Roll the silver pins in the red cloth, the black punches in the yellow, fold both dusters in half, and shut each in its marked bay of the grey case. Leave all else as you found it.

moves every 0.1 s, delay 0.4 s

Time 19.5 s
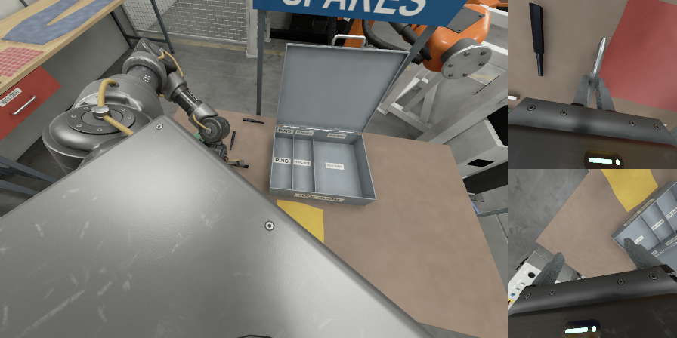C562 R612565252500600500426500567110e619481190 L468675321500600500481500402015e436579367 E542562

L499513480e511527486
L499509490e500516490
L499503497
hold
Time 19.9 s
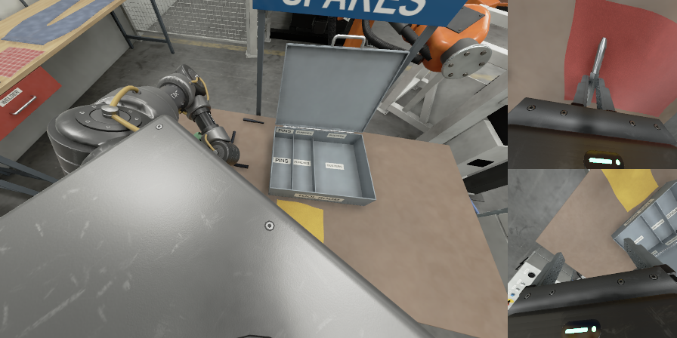C562 R612565252500600500426500567110e619481190 L469679304500600500479500402015e453593363 E542562

hold
hold
L500501500
L500504501
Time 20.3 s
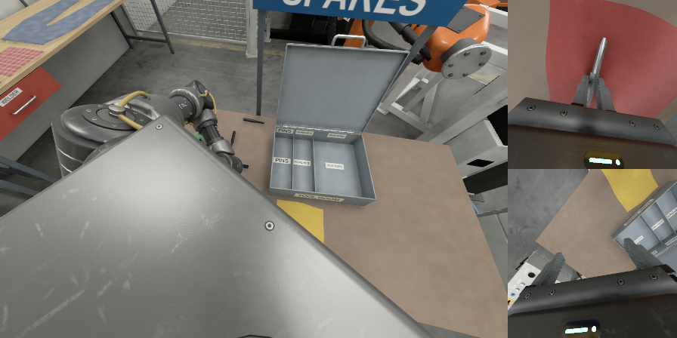C562 R612565252500600500426500567110e619481190 L469682300500600500479500402015e453598361 E542562

L501505502
L501505501
L500503500
L500502500
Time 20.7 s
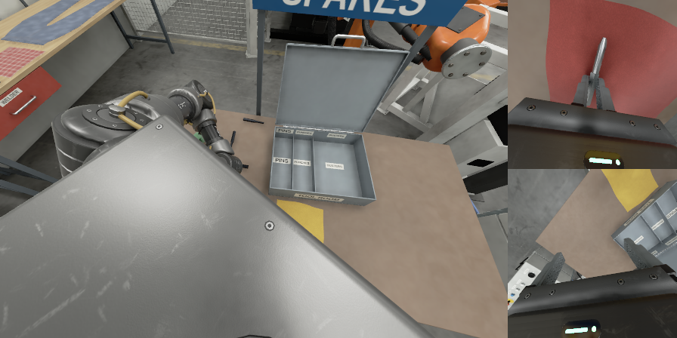C562 R612565252500600500426500567110e619481190 L469683300500600500479500402015e451598361 E542562

L500501500
L500501500
L500501500
L500502500
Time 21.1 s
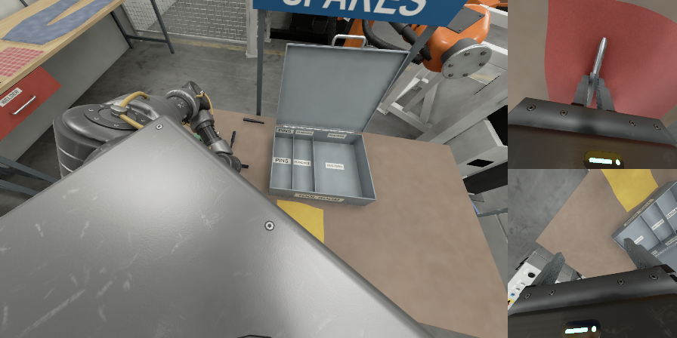C562 R612565252500600500426500567110e619481190 L469685301500600500479500402015e449598360 E542562

L500502500
hold
hold
hold
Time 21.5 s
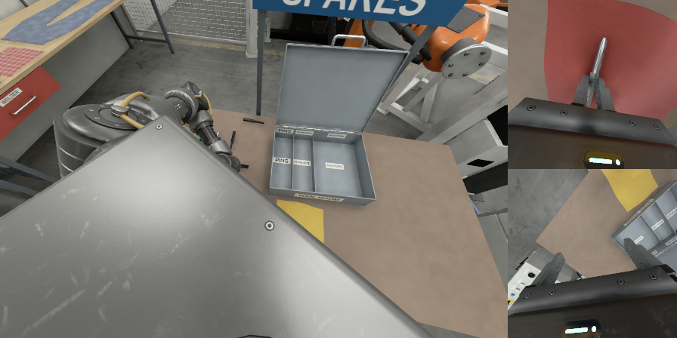C562 R612565252500600500426500567110e619481190 L469685301500600500479500402015e448598360 E542562

hold
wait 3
L500500500500500500511
hold
hold
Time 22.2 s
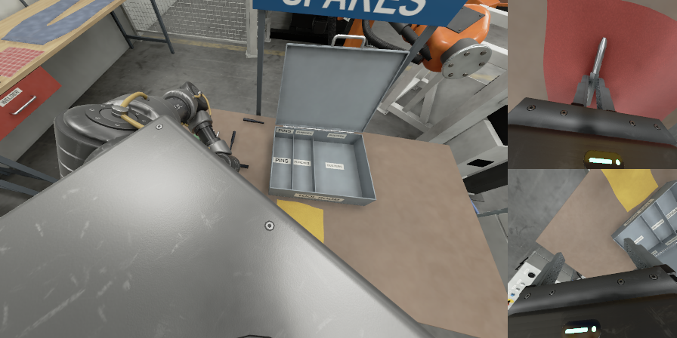C562 R612565252500600500426500567110e619481190 L469686301500600500479500402015e448598360 E542562

hold
hold
hold
L500487500500500499500
L499476502500500499504
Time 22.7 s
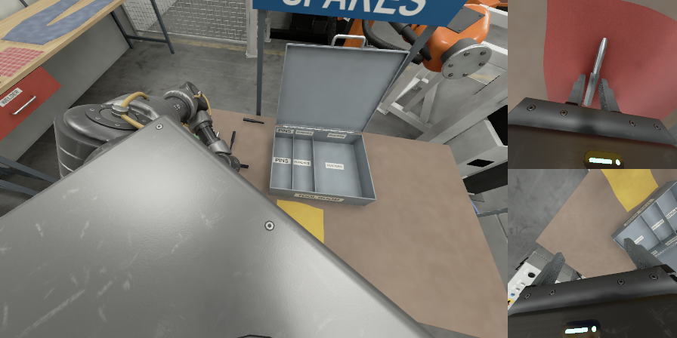C562 R612565252500600500426500567110e619481190 L469686301500600500479500402026e448598360 E542562

L498474508500496500500
L497481515500492501500
L494488524500487500500
L492494531500483500500
L491497534500481500500
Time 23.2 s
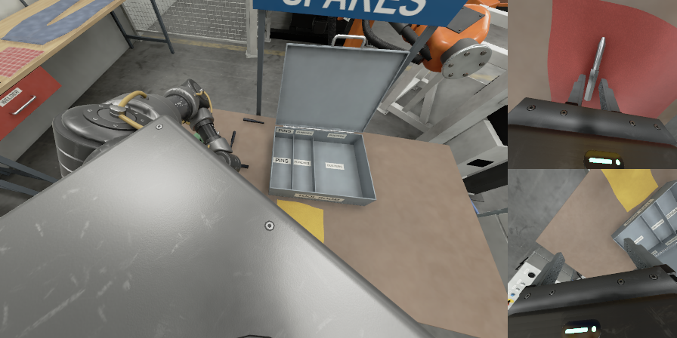C562 R612565252500600500426500567110e619481190 L469679302501600500479500402030e452594363 E542562

L493497533500481500500
L494497533500481500503
L494497533500481500500
L493497533500481500500
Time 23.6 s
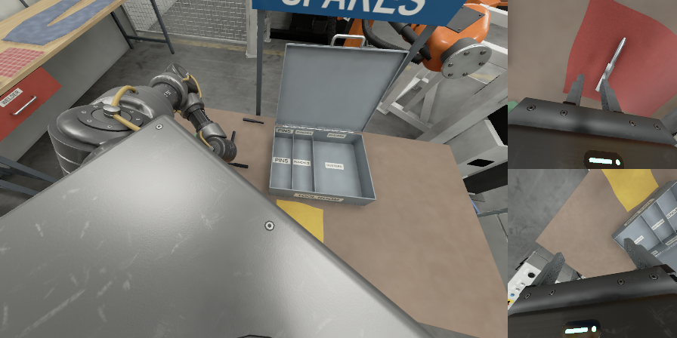C562 R612565252500600500426500567110e619481190 L467675312500600500500500400030e435583365 E542562

L493497533500482499500
L492498533500482499500
L492498533501481500500
L492497533501481500500
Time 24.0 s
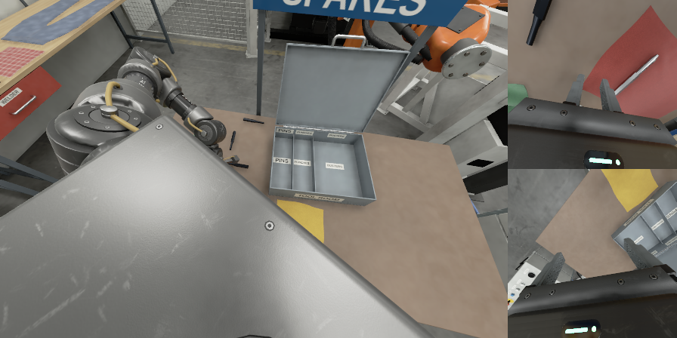C562 R612565252500600500426500567110e619481190 L464674326500600500528500404033e420574364 E542562

L493497533500482500503
L493497533500481500500
L493497533500481500500
L492497533500481500500e496490499
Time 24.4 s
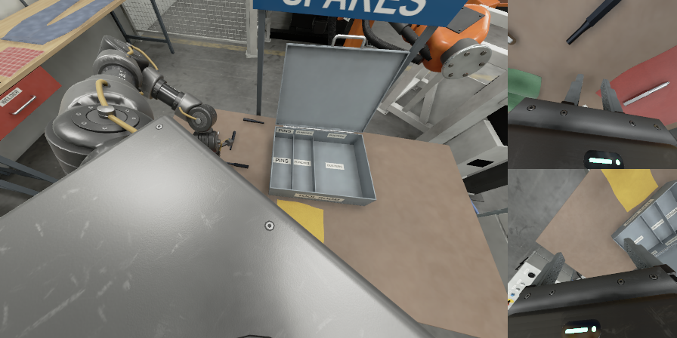C562 R612565252500600500426500567110e619481190 L461673340501600500553500415033e412568362 E542562

L492497533500481500500
L493497533500482500500
L493498532500482500500
L493498533500481500500
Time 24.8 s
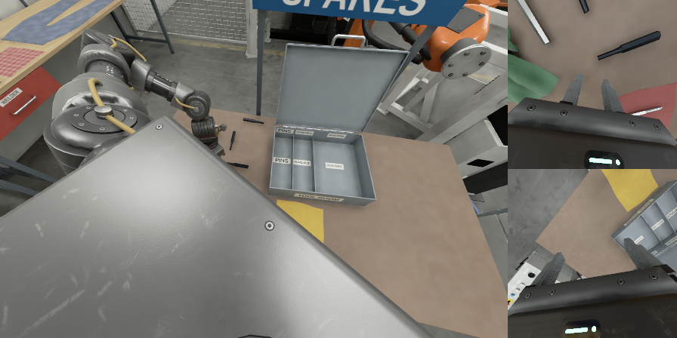C562 R612565252500600500426500567110e619481190 L458671354501600500574499433036e408563360 E542562

L493500533500481501500
L493505532500485501500
L494510531501488500500
L493515530501490500500
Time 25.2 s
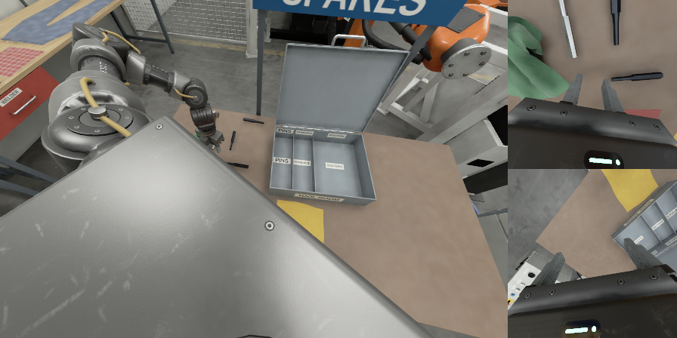C562 R612565252500600500426500567110e619481190 L455670368501600500589499455036e407561360 E542562

L494517527500492500500
L497511516500495500500
L498504506
hold
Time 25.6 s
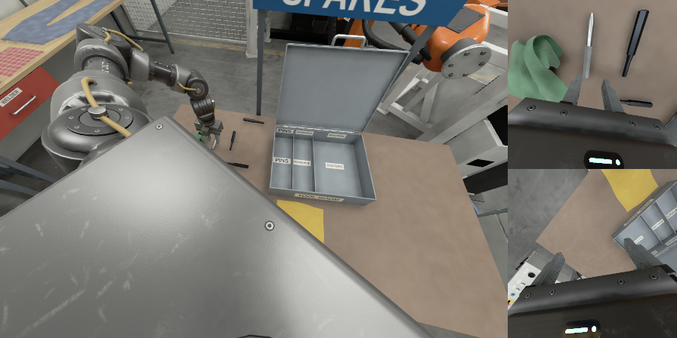C562 R612565252500600500426500567110e619481190 L452673382501600500597499476036e410563362 E542562

L500499499
hold
hold
L500506500
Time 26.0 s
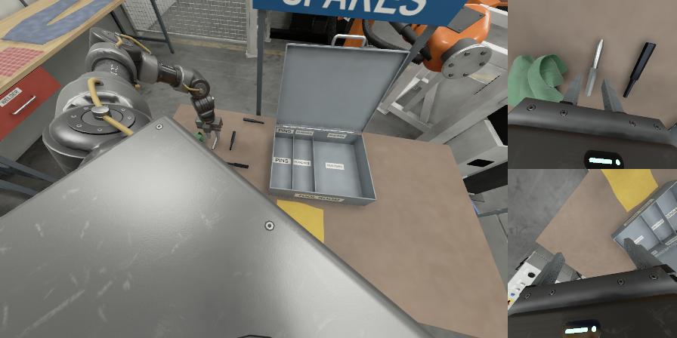C562 R612565252500600500426500567110e619481190 L450677387501600500598499482036e413565362 E542562

L499513499500500500496
L499516498
L499514498
L500510498
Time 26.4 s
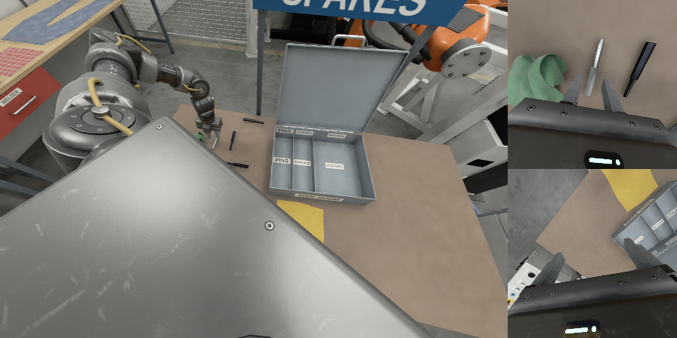C562 R612565252500600500426500567110e619481190 L450677388501600500598499482036e413566363 E542562

L500507500
L500505500
L500505500500500501500
hold
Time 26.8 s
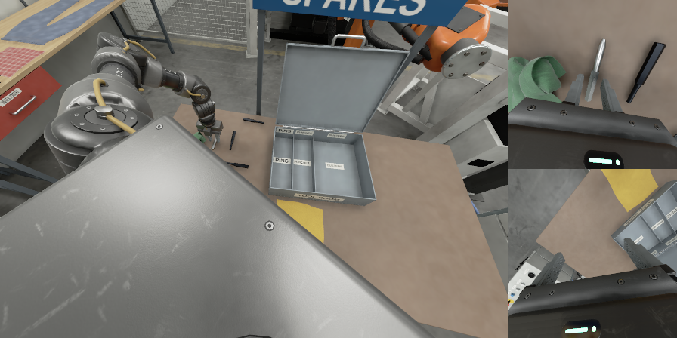C562 R612565252500600500426500567110e619481190 L450683387500600500598499481032e415569363 E542562

hold
hold
L500500500501500500495
hold
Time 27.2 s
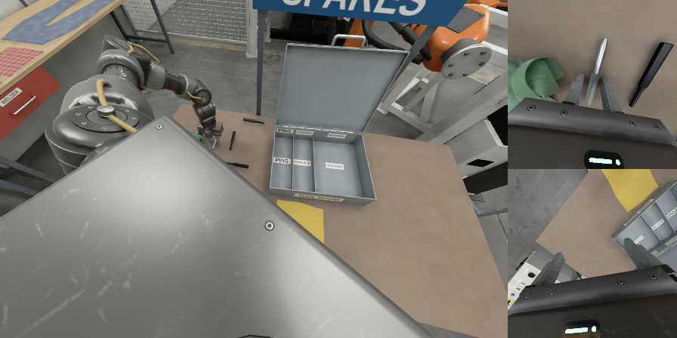C562 R612565252500600500426500567110e619481190 L450686387500600500598500481032e417570363 E542562

L500500499500500499495
hold
L500499500500500500495
hold
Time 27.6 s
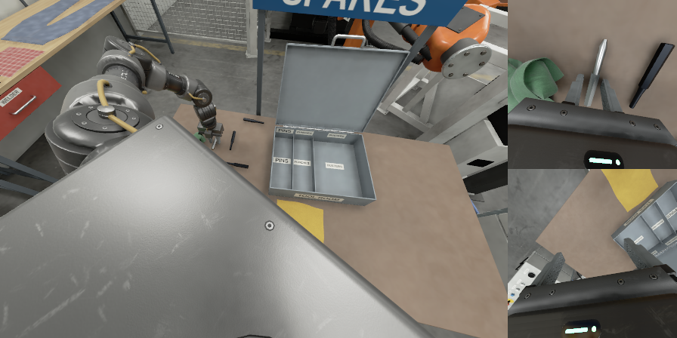C562 R612565252500600500426500567110e619481190 L450686387500600501598500482031e416570363 E542562

L501500500500500500495
L500500500500500500495
L500500500
L500500500500500500495
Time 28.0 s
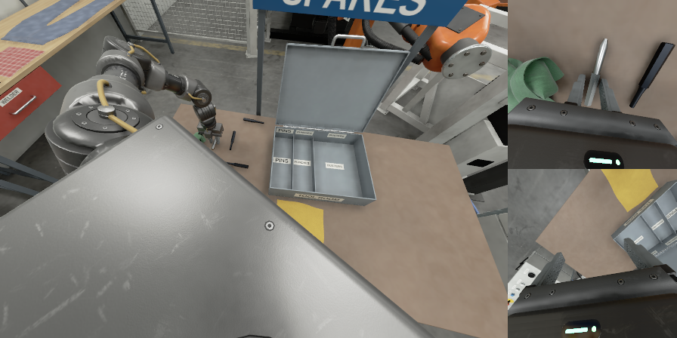C562 R612565252500600500426500567110e619481190 L450686387500600500598500482022e416570363 E542562

hold
L500500500500500500495
hold
L500498499500500500495
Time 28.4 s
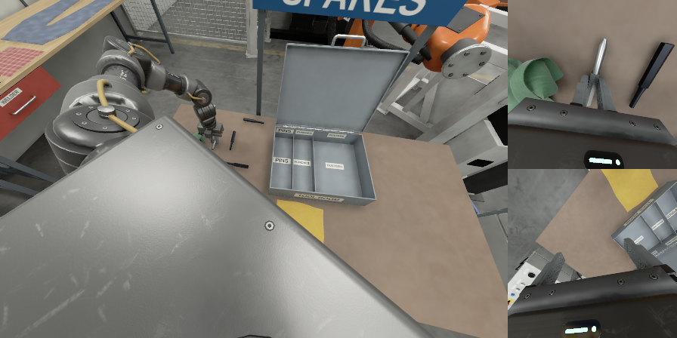C562 R612565252500600500426500567110e619481190 L450686387500600500598500482016e416570363 E542562

L501486498
L502474496500501500500
L503470491500502500500
L504473485499505500500
L505482479499510500500
L506493474500515500500
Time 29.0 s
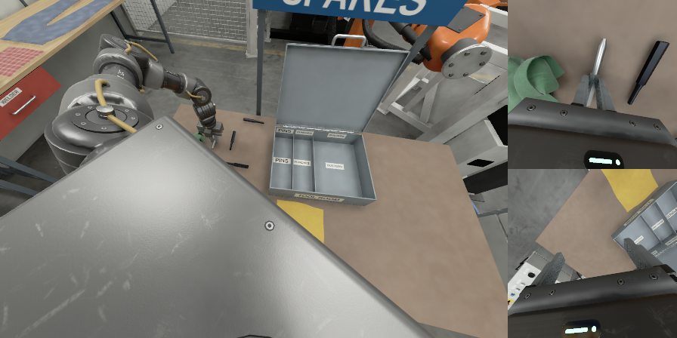C562 R612565252500600500426500567110e619481190 L451680386500600501598500481015e413567362 E542562

L507500471500518500500e499496500
L507501469500518500500e502498501
L507501469500518500500e499502499
L506502467499518500500e499504499
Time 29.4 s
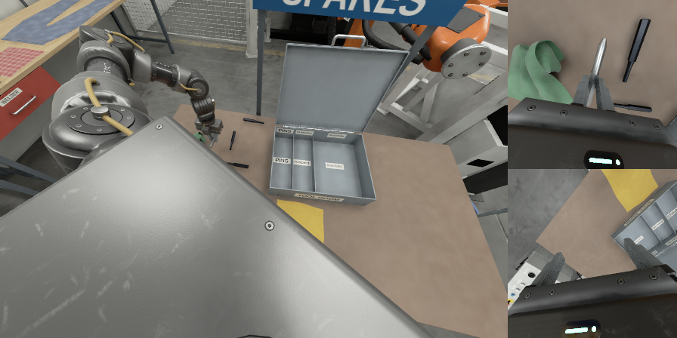C562 R612565252500600500426500567110e619481190 L453673378500600500595500468015e409563361 E542562

L507502468499518500500
L507501468500518500500
L507502467500518500500
L507502468500518500500
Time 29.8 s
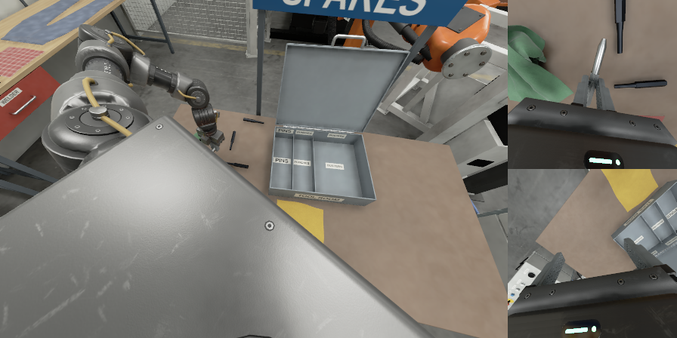C562 R612565252500600500426500567110e619481190 L455674365500600500583500444015e409563361 E542562

L507502469499518500500
L507501468499518500500
L507501468500518500500
L506502469500518500500
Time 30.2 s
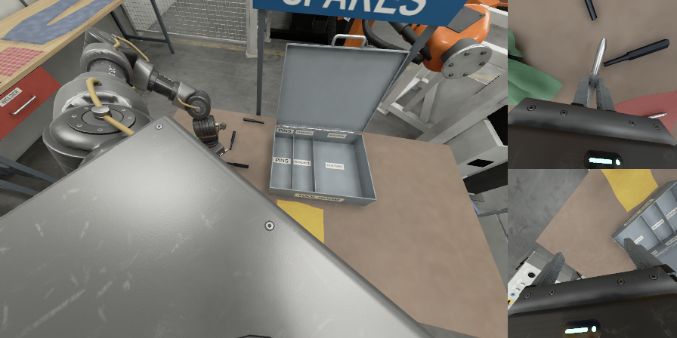C562 R612565252500600500426500567110e619481190 L458674351500600500565500424015e411566361 E542562

L507502468500518500500
L507502468500518500500
L507501469500518500500
L507501468499518500500e525515505
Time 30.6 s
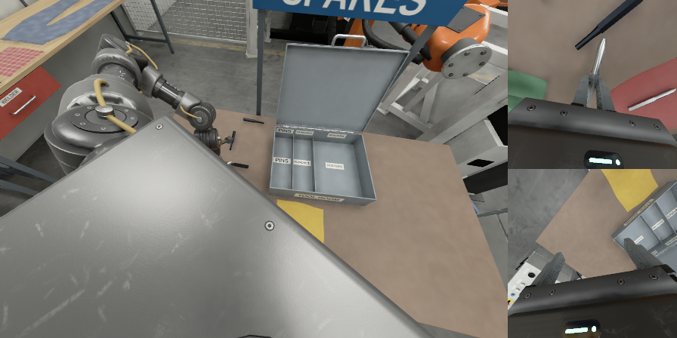C562 R612565252500600500426500567110e619481190 L461675338500600500543500410015e416570363 E542562

L507501468500517500500
L507502469500518500500
L507502468500518500500
L506502468500517500500
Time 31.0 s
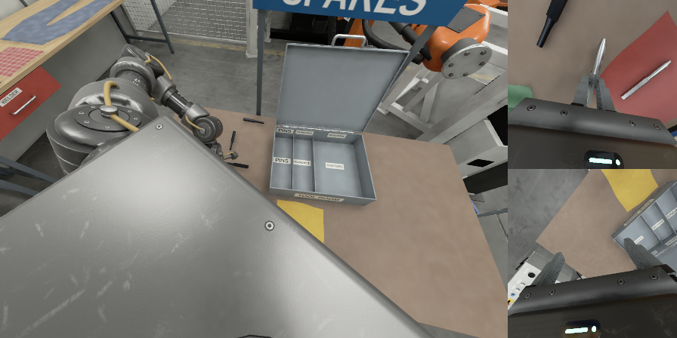C562 R612565252500600500426500567110e619481190 L464676324500600500517500401015e424577365 E542562

L505503469500515500500
L503504470500511501500
L501505471500507500500
L500506473
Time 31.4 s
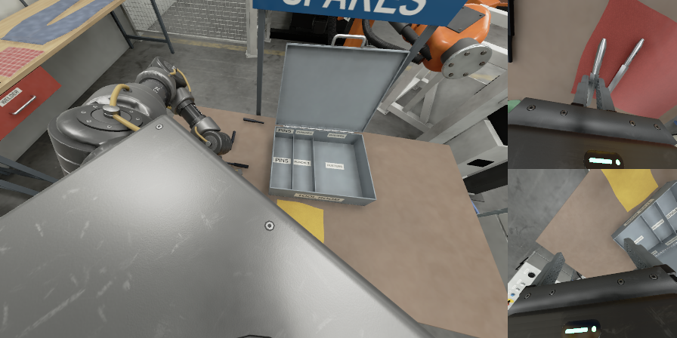C562 R612565252500600500426500567110e619481190 L467677311500600500492500400015e439586365 E542562

L498508476500502500500
L499509481
L499510489500501501500
L499510497
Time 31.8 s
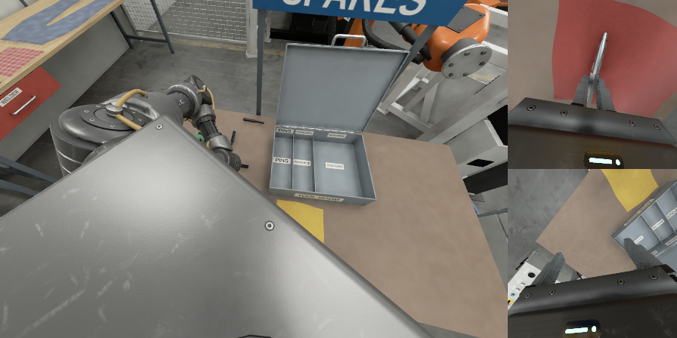C562 R612565252500600500426500567110e618481190 L467679299500600500480500402015e456597361 E542562

L499507500
hold
hold
hold
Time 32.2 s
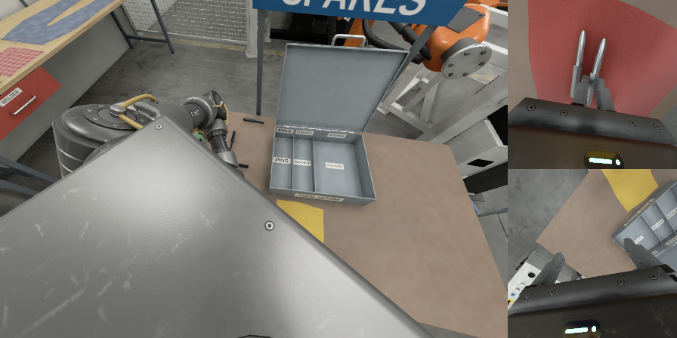C562 R612565252500600500426500567110e618481190 L467683294499600500478500402015e462604357 E542562

hold
L501500500
L500501500
L500502500
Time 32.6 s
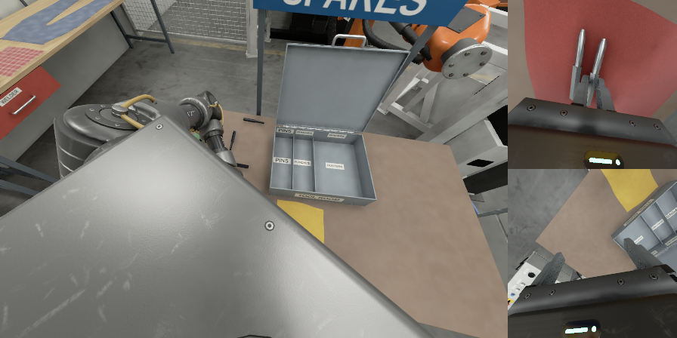C562 R612565252500600500426500567110e619481190 L467684294500600500478500402015e460604357 E542562

L501502500
L501502500
L501501500500499499500
L501501500
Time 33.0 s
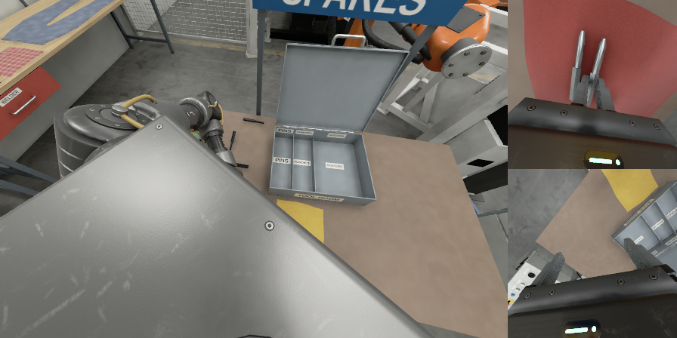C562 R612565252500600500426500567110e619481190 L467684294500600500478500402015e459604357 E542562

L501501500
L500501500
L500500500
hold
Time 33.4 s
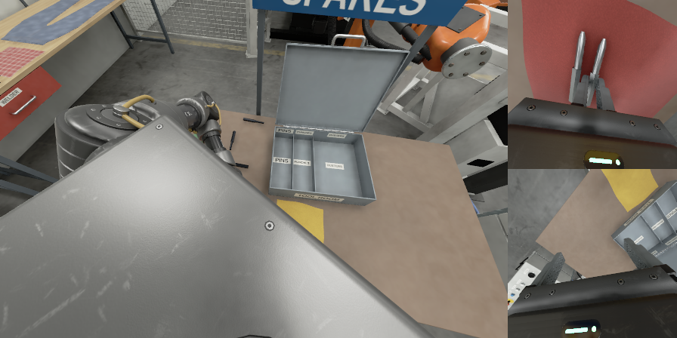C562 R612565252500600500426500567110e619481190 L468685294500600500479500402015e456604357 E542562

hold
hold
hold
hold
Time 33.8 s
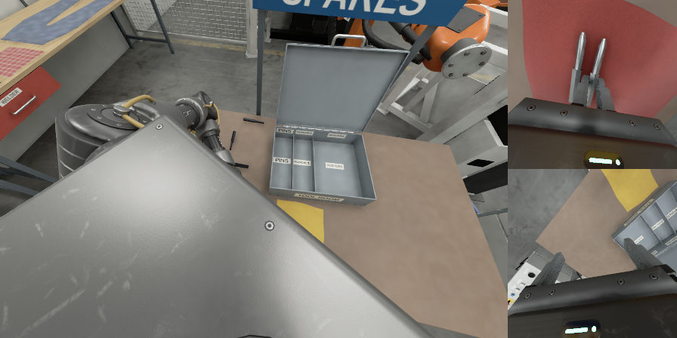C562 R612565252500600500426500567110e619481190 L468685294500600500479500402015e456604357 E542562

L500500499500500501510
L499500499500501501507
hold
L500500500500500500500
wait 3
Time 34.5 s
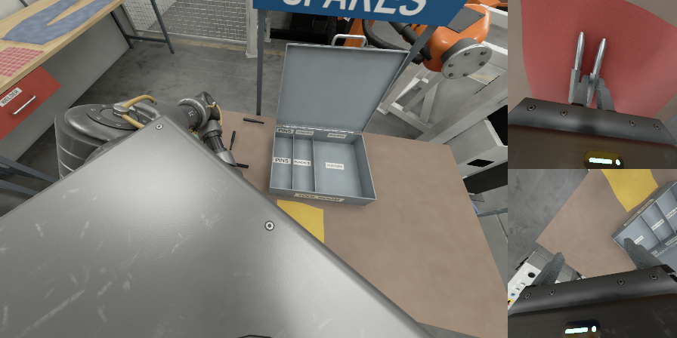C562 R612565252500600500426500567110e619481190 L468685294500600500478500402024e458604356 E542562

hold
L500491500
L500482501
L502479507
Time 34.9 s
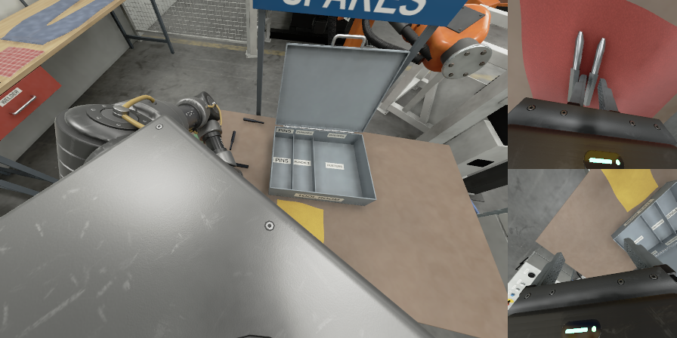C562 R612565252500600500426500567110e619481190 L468685294500600500479500402022e458604357 E542562

L504482515500500500505
L506488529
L508495541500500500509
L510498547
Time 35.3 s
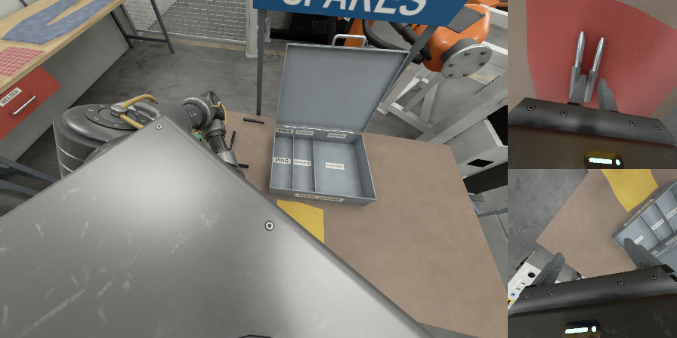C562 R612565252500600500426500567110e619481190 L468681294500600500479500402022e467602357 E542562

L511497548500500499504
L513496549e466468507
L513496547500500500504e476472506
L513497548e481477504
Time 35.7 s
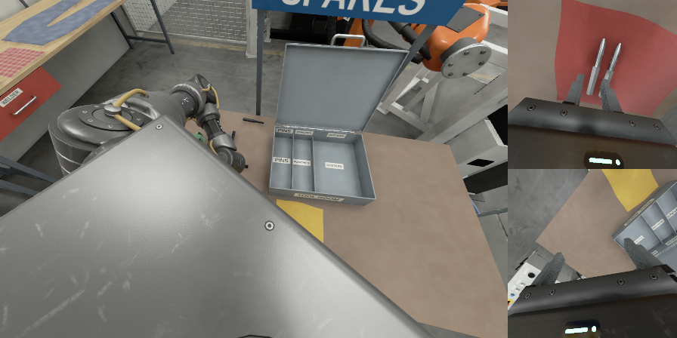C562 R612565252500600500426500567110e619481190 L471676307500600500479500402031e447589365 E542562

L511498548e486480503
L510501545
L509504539
L508507534
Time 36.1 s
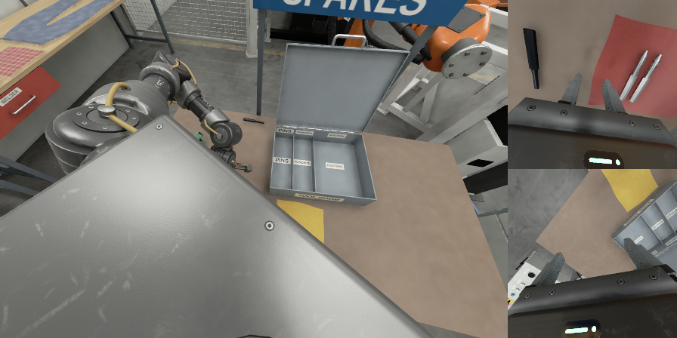C562 R612565252500600500426500567110e618481190 L476675327500600500479500402039e435577368 E542562

L507507530
L505505519
L502502507
hold
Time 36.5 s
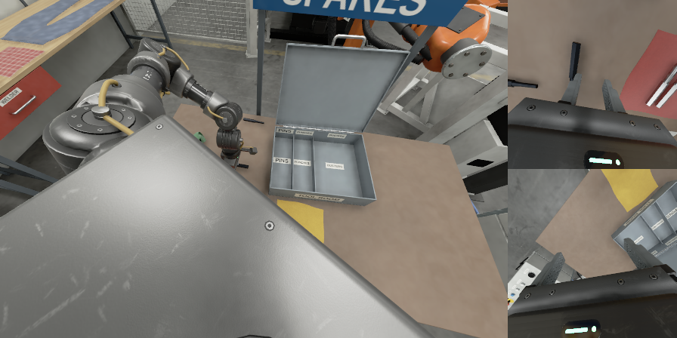C562 R612565252500600500426500567110e619481190 L480676345500600500479500402039e434573368 E542562

hold
hold
hold
L500505499500500500497
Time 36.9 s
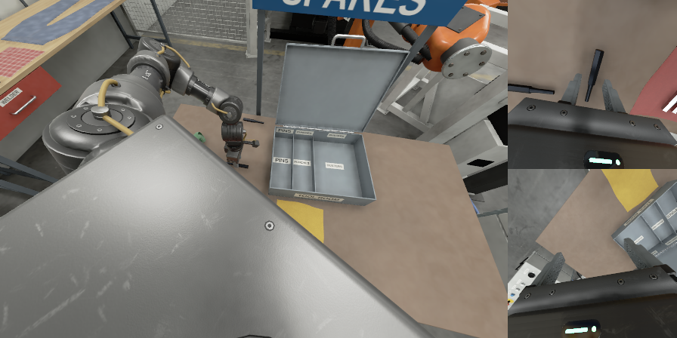C562 R612565252500600500426500567110e619481190 L482678352500600500479500402039e434573369 E542562

L499510499500500500495
L499513499
L499512499
L500509499
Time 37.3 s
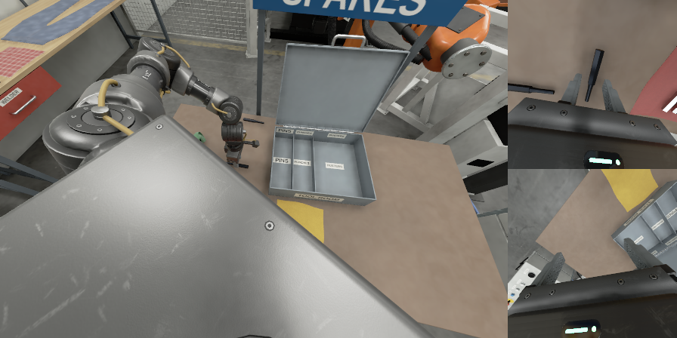C562 R612565252500600500426500567110e619481190 L482678352500600500479500402039e434574369 E542562

L500507499
L500505500
L500505500
hold
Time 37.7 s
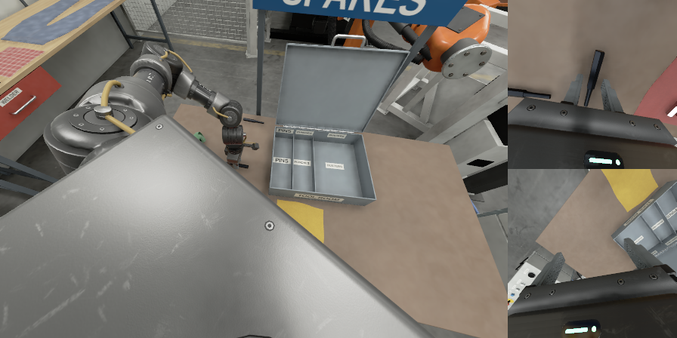C562 R612565252500600500426500567110e619481190 L481683351500600500479500402034e435576368 E542562

hold
hold
L500500500501500500495
hold
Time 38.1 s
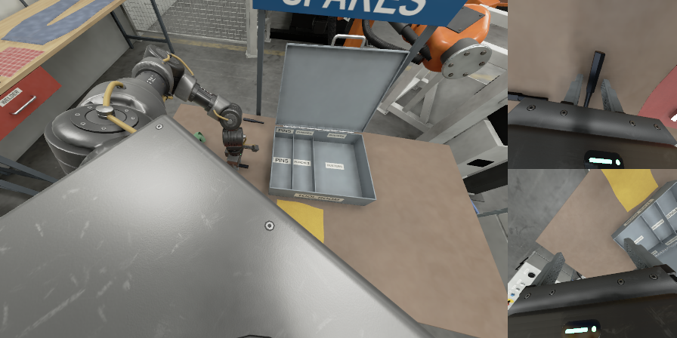C562 R612565252500600500426500567110e619481190 L482686351500600500479500402034e435578368 E542562

L500500499500500500495
L500500500500500500495
L500500500
hold
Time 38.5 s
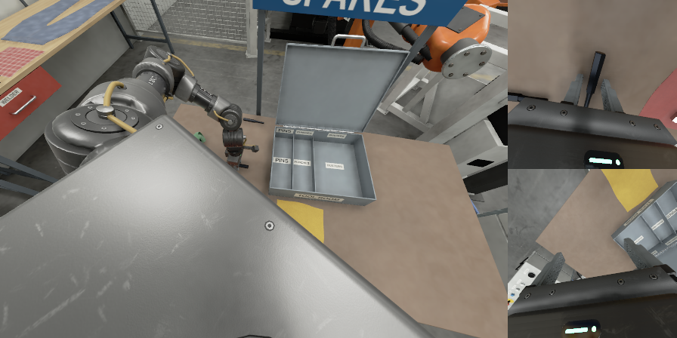C562 R612565252500600500426500567110e619481190 L482686351500600501479501402029e435578368 E542562

L500500500500500500495
L500500500500500500495
L500500500500500500495
L500500499500500500495
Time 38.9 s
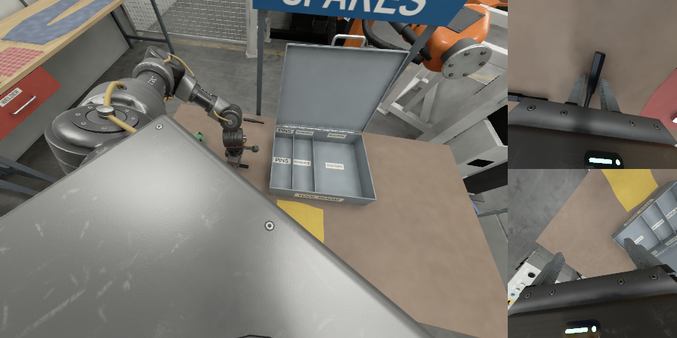C562 R612565252500600500426500567110e619481190 L482686351500600501479501402024e435578367 E542562

L500500500500500500495
hold
L500499500500500500495
L500497499
